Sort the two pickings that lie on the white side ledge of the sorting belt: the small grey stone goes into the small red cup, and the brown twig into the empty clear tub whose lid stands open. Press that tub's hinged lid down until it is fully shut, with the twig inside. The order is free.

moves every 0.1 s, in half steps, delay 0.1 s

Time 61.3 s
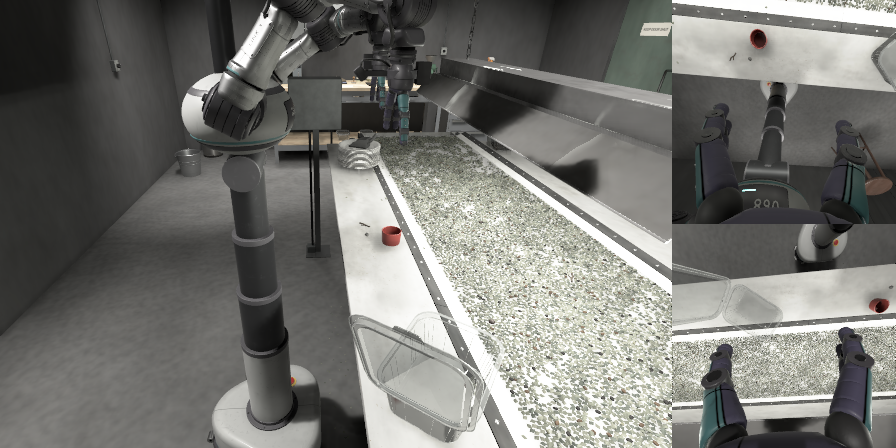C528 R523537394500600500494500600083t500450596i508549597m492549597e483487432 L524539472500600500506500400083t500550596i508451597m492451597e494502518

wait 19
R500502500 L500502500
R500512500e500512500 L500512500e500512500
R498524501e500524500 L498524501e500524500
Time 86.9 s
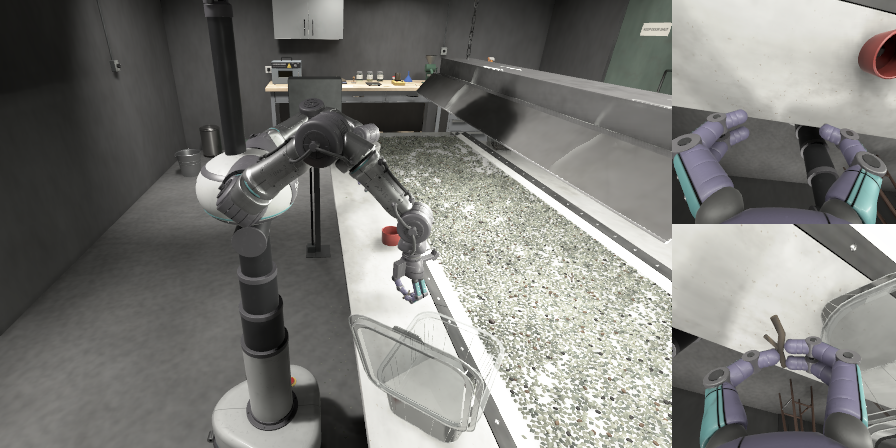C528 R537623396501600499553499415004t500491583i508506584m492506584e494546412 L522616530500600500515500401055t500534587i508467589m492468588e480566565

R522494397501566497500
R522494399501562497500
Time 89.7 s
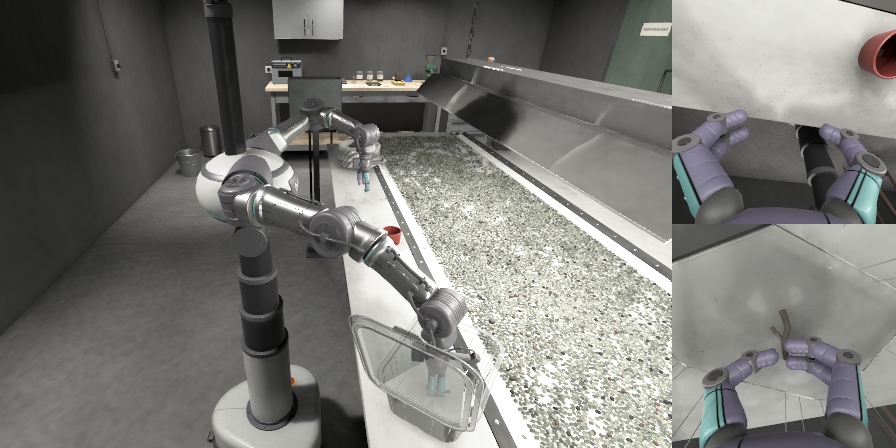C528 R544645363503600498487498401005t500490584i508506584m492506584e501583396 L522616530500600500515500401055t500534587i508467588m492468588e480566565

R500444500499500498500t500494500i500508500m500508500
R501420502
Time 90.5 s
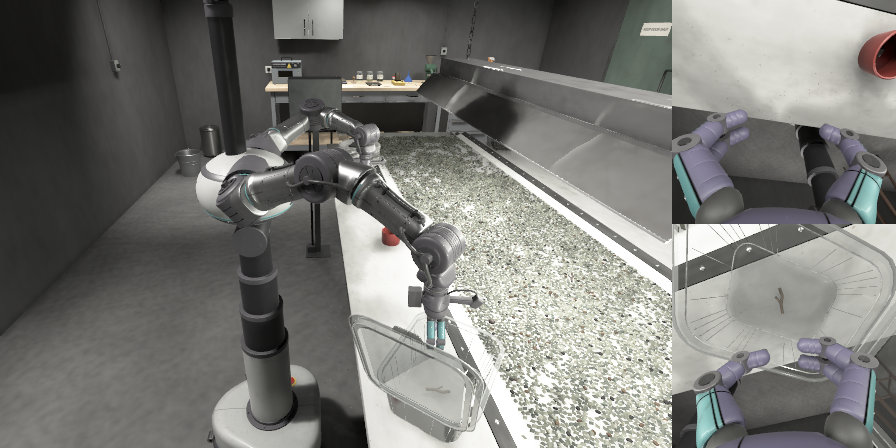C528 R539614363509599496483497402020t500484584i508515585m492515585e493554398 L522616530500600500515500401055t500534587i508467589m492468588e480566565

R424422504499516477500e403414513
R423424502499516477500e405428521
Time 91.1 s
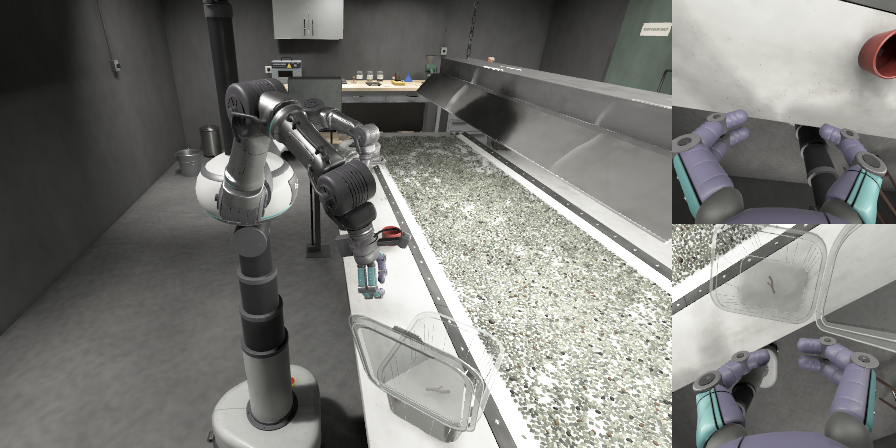C528 R515589363534594491465503406020t500484584i508515585m492515585e466530407 L522616530500600500515500401055t500534587i508467589m492468588e480566565

R426472438503518471500e490498498
R434494422503516471500e492510462
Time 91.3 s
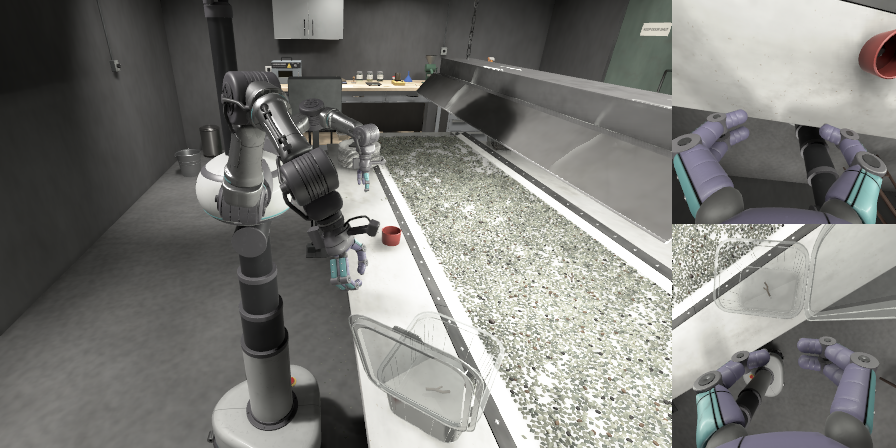C528 R506584359543589489460509409020t500484584i508515585m492515585e464528411 L522616530500600500515500401055t500534587i508467588m492468588e480566565

R443512411503514472500e493524438
R450520408506514473500e492536425
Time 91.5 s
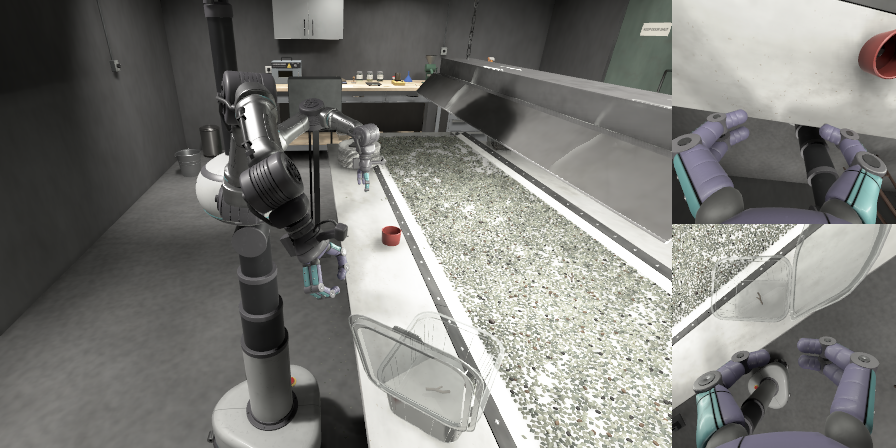C528 R499583351552584487455514412020t500484584i508515585m492515585e463529407 L522616530500600500515500401055t500534587i508467589m492468588e480566565

R468524405507516471500e498548418
R492524404506516469500e506560417
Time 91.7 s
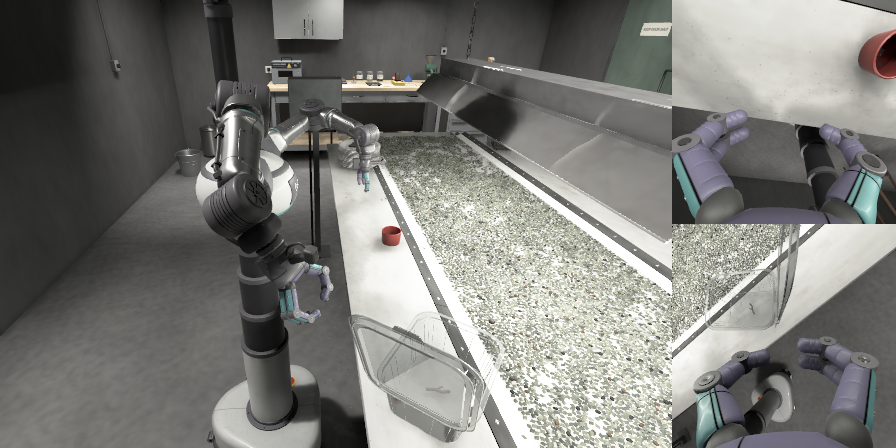C528 R494585341560579486453521414020t500484584i508515585m492515585e462533399 L522617530500600500515500401055t500534587i508467589m492468588e480566565

R524524409506516469500e520572424
R552522419509514470500e528580434
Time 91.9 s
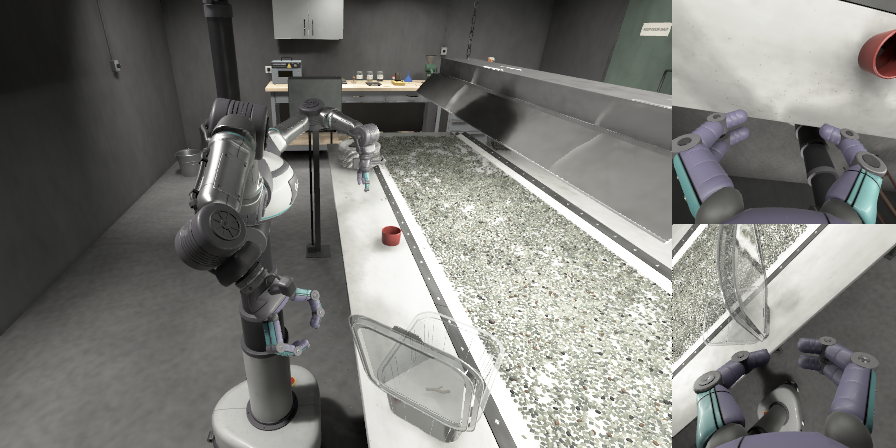C528 R493587331568572484450529418020t500484584i508515585m492515585e463539390 L522616530500600500515500401055t500534587i508467589m492468588e480566565

R572518435509512470500e534582447
R579514447507510475500e528580458
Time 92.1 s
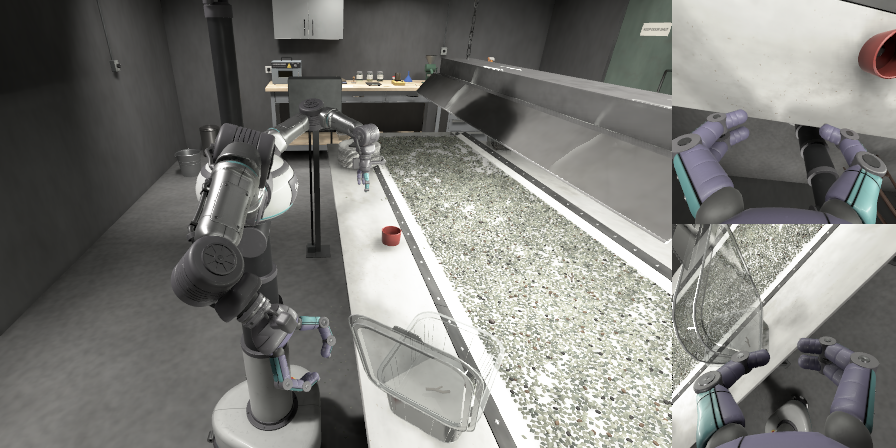C528 R498590322574565483450537422020t500484584i508515585m492515585e466548383 L522616530500600500515500401055t500534587i508467589m492468588e480566565

R568510460505508481500e515568468
R547506473505504485500
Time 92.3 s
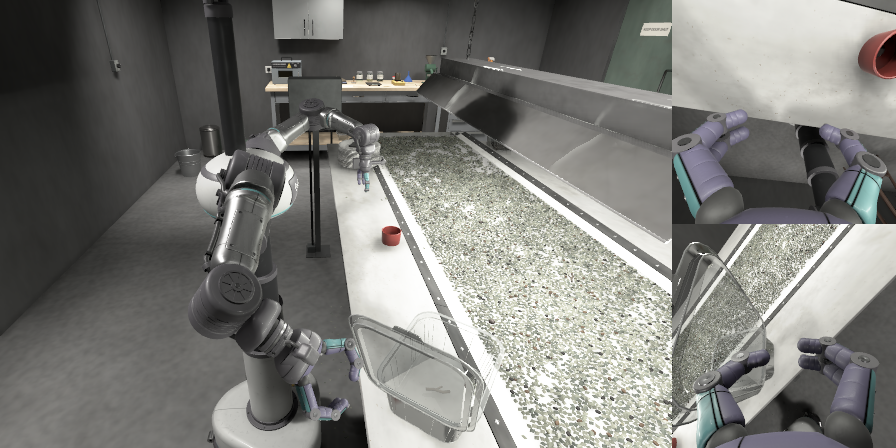C528 R507591316579558482451544425020t500484584i508515585m492515585e469556378 L522617530500600500515500401055t500534587i508467588m492468588e480566565

R524500485
hold
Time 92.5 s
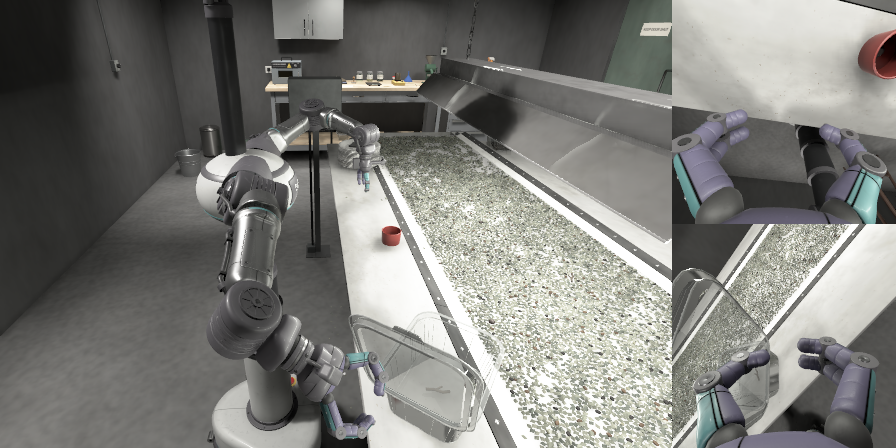C528 R512592313582554481452548426020t500484584i508515585m492515585e469562376 L522616530500600500515500401055t500534587i508467589m492468588e480566565

R500498500499502498500
hold
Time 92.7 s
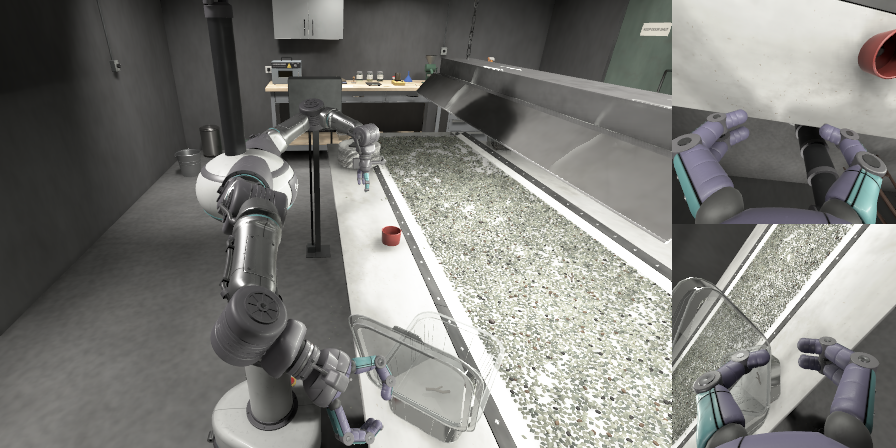C528 R513592312583553482452548427020t500484584i508515585m492515585e469564375 L522616530500600500515500401055t500534587i508467589m492468588e480566565

hold
R504494516
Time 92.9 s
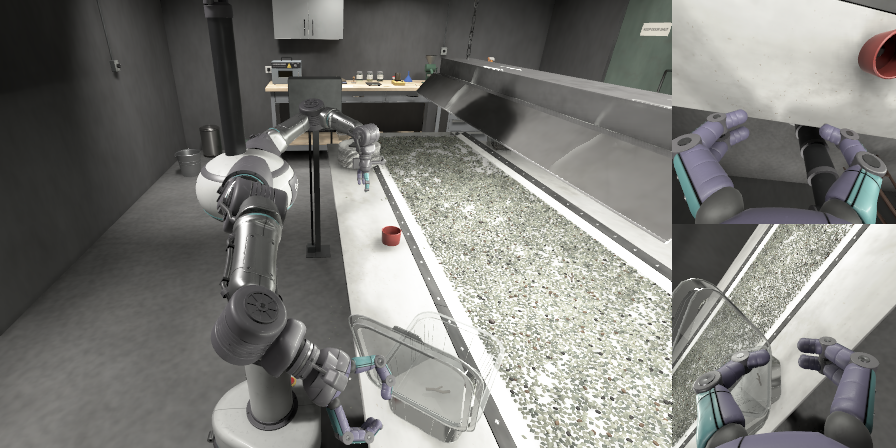C528 R513592312583553481452549427020t500484584i508515585m492515585e469563375 L522616530500600500515500401055t500534587i508467589m492468588e480566565

R508488529501502502500
R511484537
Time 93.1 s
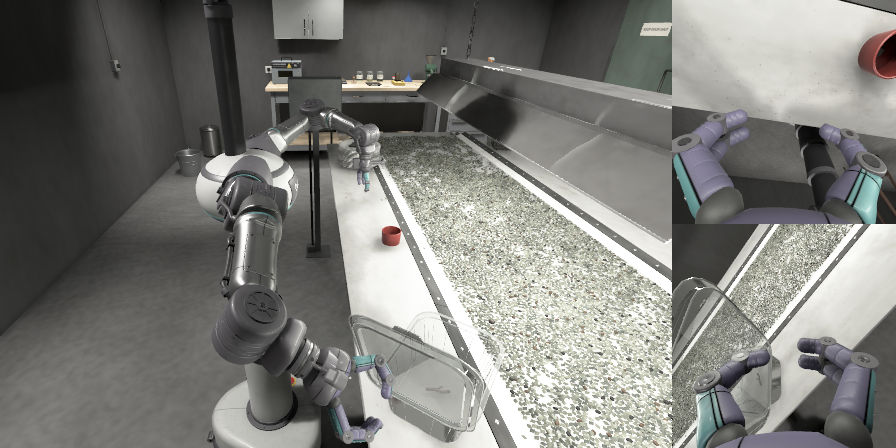C528 R513592313583553481452549427020t500484584i508515585m492515585e470562376 L522616530500600500515500401055t500534587i508467588m492468588e480566565

R516486537
R523486538
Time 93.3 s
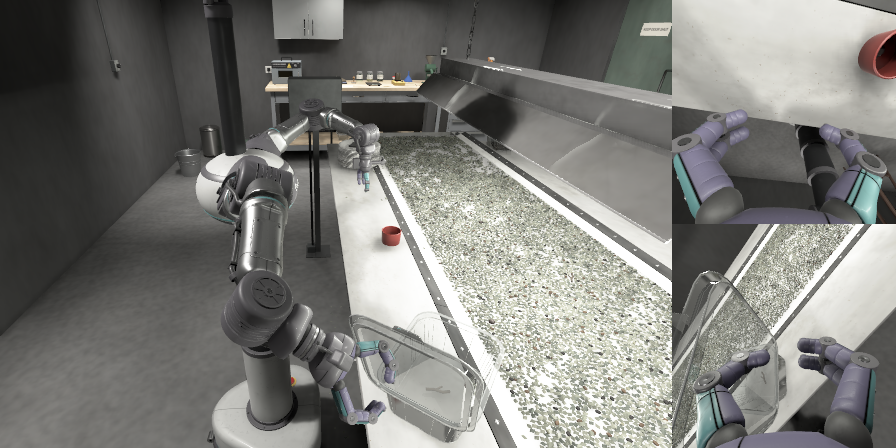C528 R514590316582553480451549428020t500484584i508515585m492515585e472556380 L522616530500600500515500401055t500534587i508467589m492468588e480566565

R528486545
R533486553498500501500
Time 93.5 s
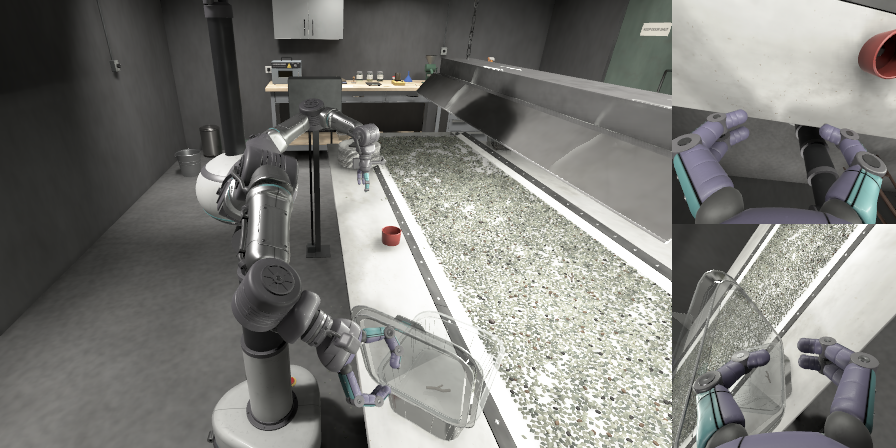C528 R517589321582553480451549428020t500484584i508515585m492515585e473552383 L522616530500600500515500401055t500534587i508467589m492468588e480566565

R539488562496500502500
R546490572492498501500e531462563
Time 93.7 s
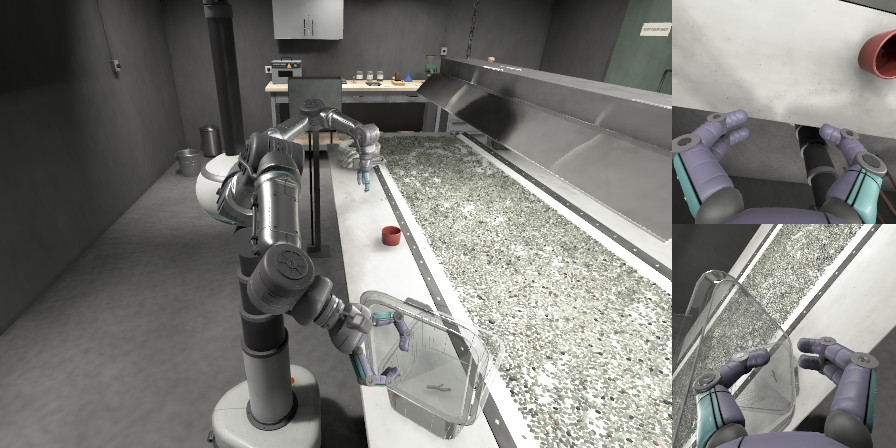C528 R521587327582553480451548427020t500484584i508515585m492515585e476548387 L522616530500600500515500401055t500534587i508467589m492468588e480566565

R552492582488496503500
R557498587485496506500
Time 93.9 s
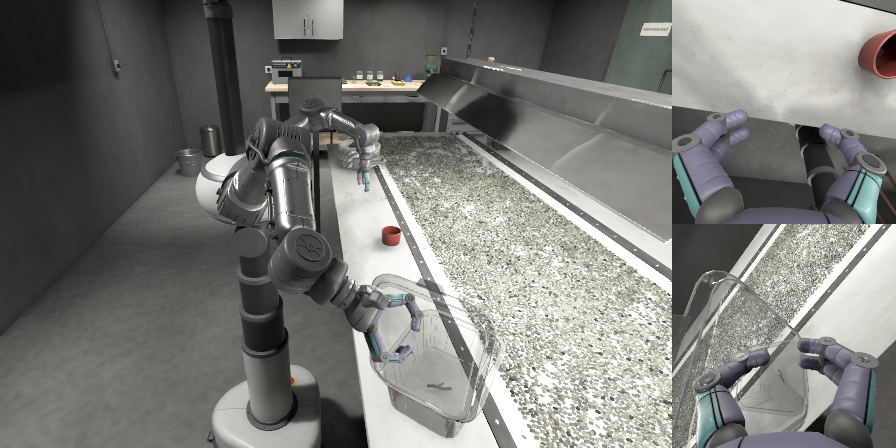C528 R525586334582553479451546426020t500484584i508515585m492515585e479544394 L522616530500600500515500401055t500534587i508467589m492468588e480566565

R557504587482494510500
R554512586481494510500
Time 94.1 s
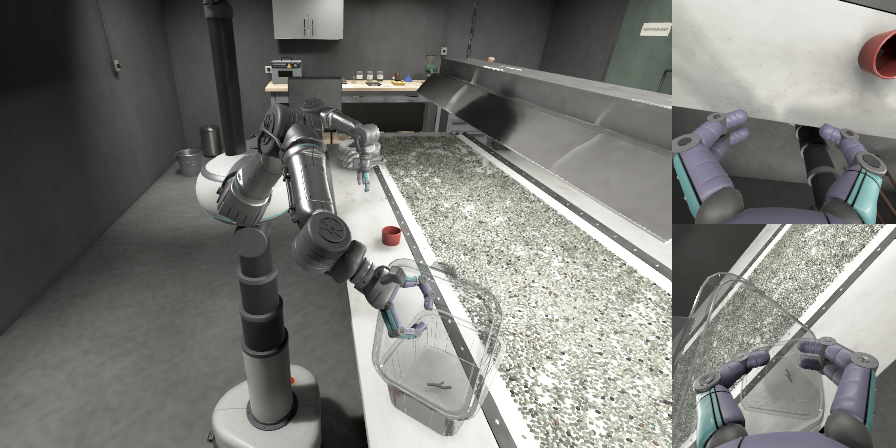C528 R531586343581554477451541423020t500484584i508515585m492515585e482540402 L522616530500600500515500401055t500534587i508467588m492468588e480566565

R554520586479492511500e539498577
R553530584478492514500
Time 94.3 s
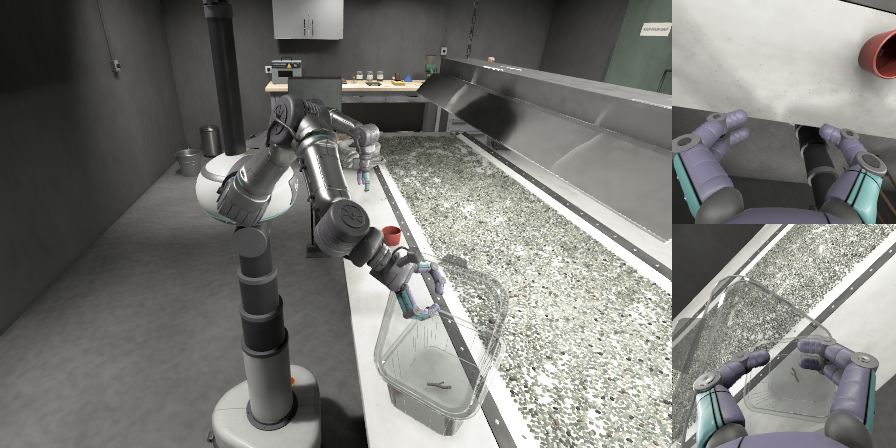C528 R537587353580555475452533419020t500484584i508515585m492515585e485539410 L522616530500600500515500401055t500534587i508467589m492468588e480566565

R552540580478492516500
R549552575482492514500
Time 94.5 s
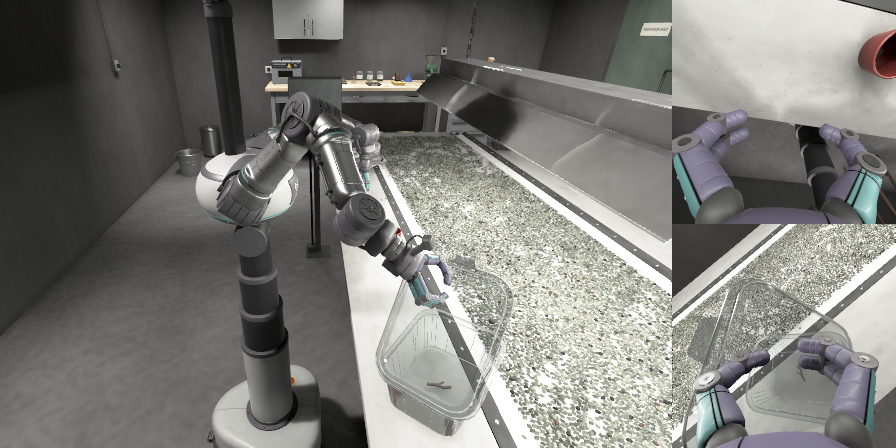C528 R543590362578557472453524415020t500484584i508515585m492515585e490539418 L522616530500600500515500401055t500534587i508467589m492468588e480566565

R545562570484492513500
R539572562487492514500
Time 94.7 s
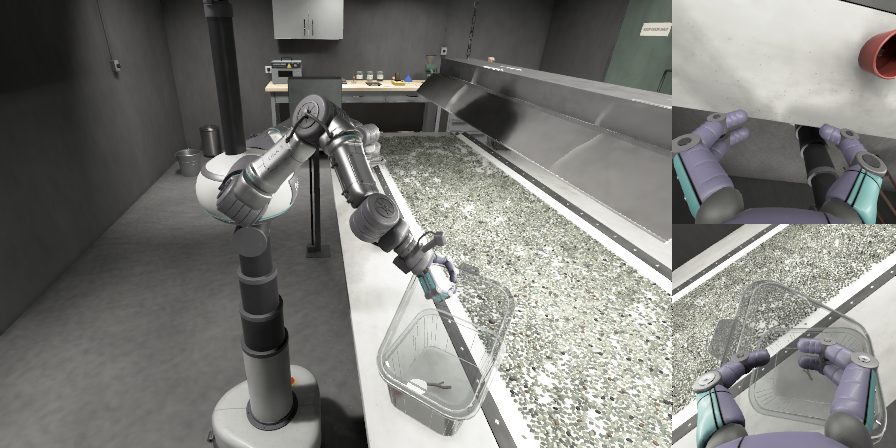C528 R548596370575559471454515412020t500484584i508515585m492515585e494542425 L522616530500600500515500401055t500534587i508467589m492468588e480566565

R533578553488494514500
R526580541492496512500
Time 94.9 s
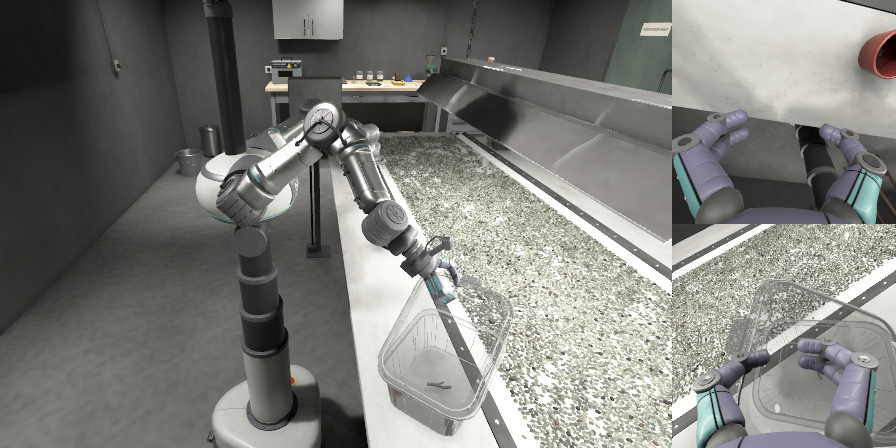C528 R553603377573561469456508411020t500484584i508515585m492515585e498547430 L522616530500600500515500401055t500534587i508467589m492468588e480566565

R517578530496496510500
R510560518499498507500
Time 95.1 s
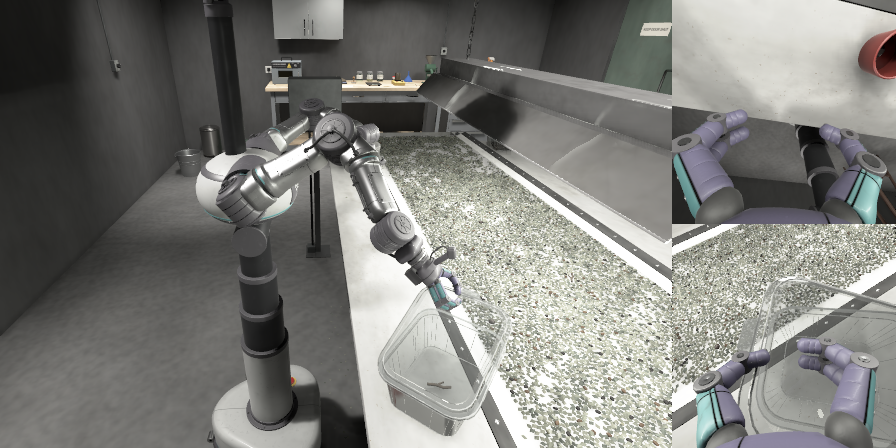C528 R555610381571563469457503410020t500484584i508515585m492515585e502553434 L522616530500600500515500401055t500534587i508467588m492468588e480566565

R506540508500498504500
R502526504
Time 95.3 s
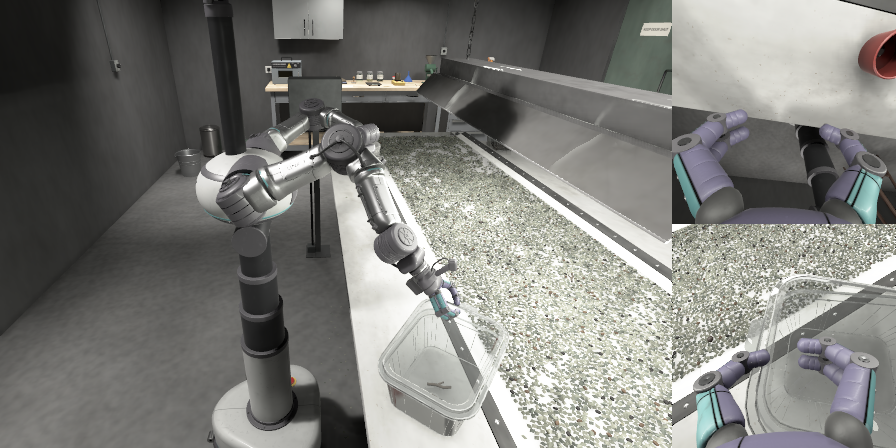C528 R557619384569566469458501409020t500484584i508515585m492515585e504558435 L522616530500600500515500401055t500534587i508467589m492468588e480566565

R501520502501500502500
R500520500
